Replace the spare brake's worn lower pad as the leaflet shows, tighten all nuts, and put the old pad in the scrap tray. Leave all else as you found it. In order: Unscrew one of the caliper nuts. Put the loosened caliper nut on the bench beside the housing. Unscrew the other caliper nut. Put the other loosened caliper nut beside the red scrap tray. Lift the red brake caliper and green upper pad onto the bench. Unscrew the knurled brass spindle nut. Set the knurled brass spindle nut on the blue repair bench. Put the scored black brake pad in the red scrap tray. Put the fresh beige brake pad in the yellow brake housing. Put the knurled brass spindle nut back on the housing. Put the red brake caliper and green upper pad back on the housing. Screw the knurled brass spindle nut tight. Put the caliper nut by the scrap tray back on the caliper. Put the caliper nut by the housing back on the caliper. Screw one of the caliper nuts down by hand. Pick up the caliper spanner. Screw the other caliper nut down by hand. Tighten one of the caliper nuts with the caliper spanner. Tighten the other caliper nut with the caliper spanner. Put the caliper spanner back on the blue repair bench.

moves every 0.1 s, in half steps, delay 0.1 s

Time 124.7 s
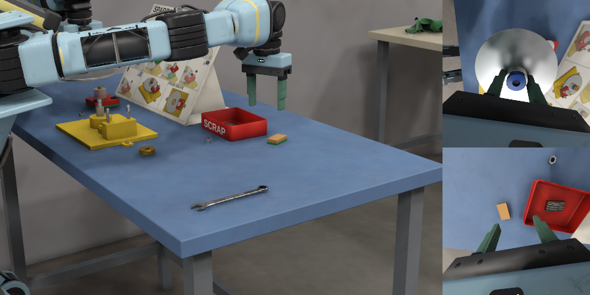C518 R527617673500600500431500573069e479563613 L404606740500600500584500554044e343563784

R525516478501610498500
R521522481501608498500
R517528486500602500500
R510528491500590500500
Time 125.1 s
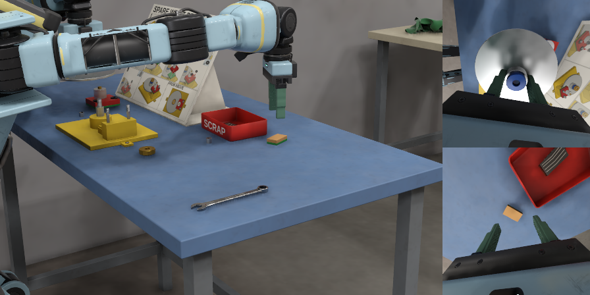C518 R532621669500600500506500600069e479566613 L405606740500600500584500554044e343563784

R504524495500576500500
R502518496498558499500
R501512498500542500500
R500506500501520498500
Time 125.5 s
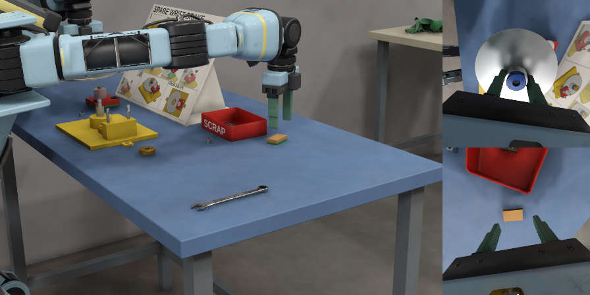C518 R533625668500600500552500586069e479568614 L405606740500600500584500554044e343563784

hold
R499500497500500500500
hold
hold
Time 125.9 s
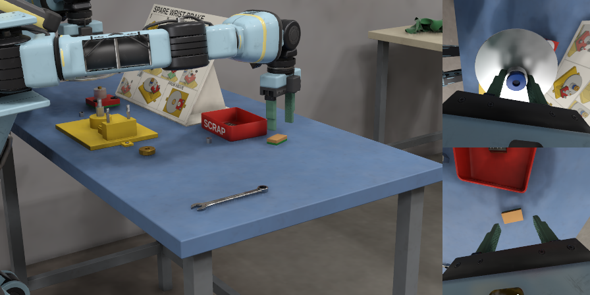C518 R533626668500600500559500581069e479568613 L405606740500600500584500554044e343563784

hold
R491510496500500500496
R484522493
R487528494
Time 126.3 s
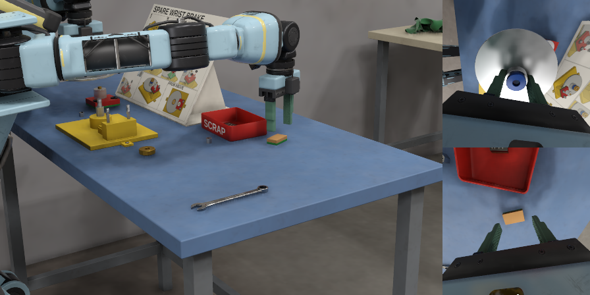C518 R532628668500600500559500580065e479568612 L404606740500600500584500554044e343563784

R496528498
R500522500
R500516500
hold
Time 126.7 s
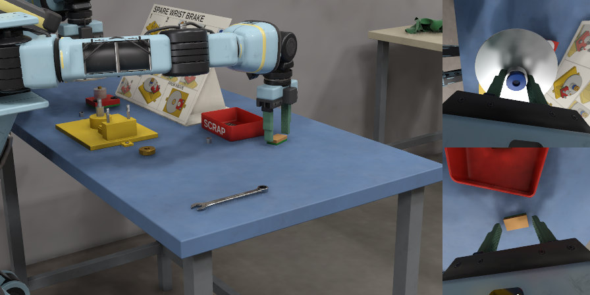C518 R531633667500600500559500580065e480571610 L405606740500600500584500554044e343563784

R498502499
hold
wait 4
R501498498
hold
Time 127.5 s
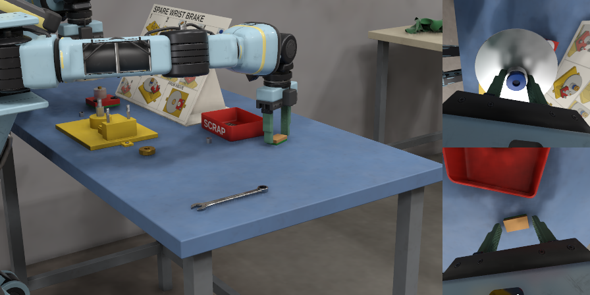C518 R531634667500600500559500581065e480571610 L405606740500600500584500554044e343563784

hold
hold
R498500499500500500460
R498500499500500500460
R498500499500500500460
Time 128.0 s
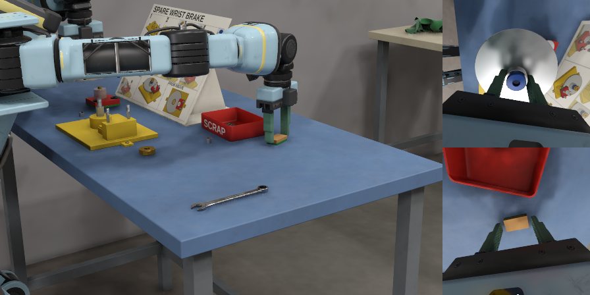C518 R531634667500600500559500581047e480571610 L405606740500600500584500554044e343563784

R501498498500500500460
R501500498500500500490
R500500500500500500490
R497490501500500500490
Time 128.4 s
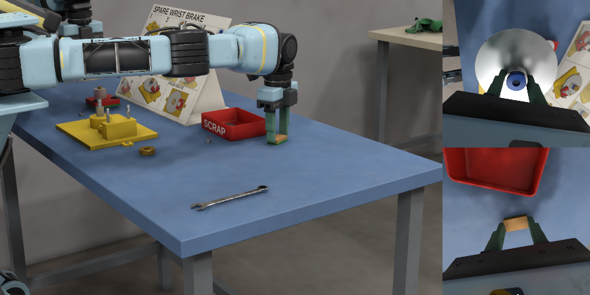C518 R531634667500600500559500580047e480571610 L405606740500600500584500554044e343563784

R498476499
R498452499500486500500
R491428500500462500500
R476414505500442500500
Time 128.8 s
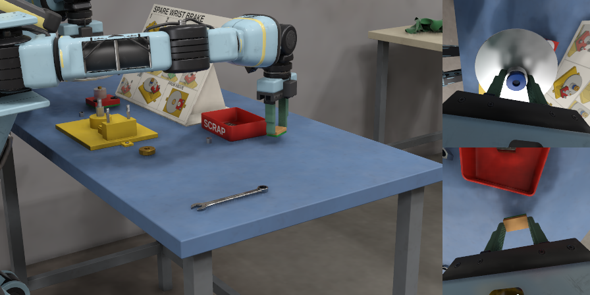C518 R531627667500600500553500585047e480569610 L405606740500600500584500554044e343563784

R456414507500434500500e499448473
R437426509500430500500
R417444514499430502500
R408464516499430502500
